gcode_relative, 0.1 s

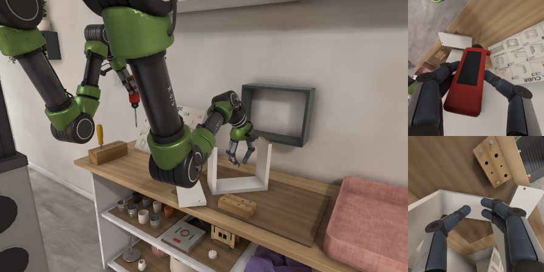R 601 -178 937, 1 -1 -100, -87 50 -1, 18, tips 0 -18 145, 12 17 147, -12 17 147. L 503 271 1175, 29 -37 -88, 70 71 -7, 35, tips 0 19 141, 12 -33 148, -12 -32 148. Base. Camera -209 -552 1314, 79 53 -30, 56 -83 1

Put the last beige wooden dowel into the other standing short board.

T1 G91 G1 X-13.3 Y5.2 Z-13.3 A0.0 B0.0 C3.3 S18.2
T2 G91 G1 X0.0 Y0.0 Z0.0 A0.0 B0.0 C0.0 S19.8
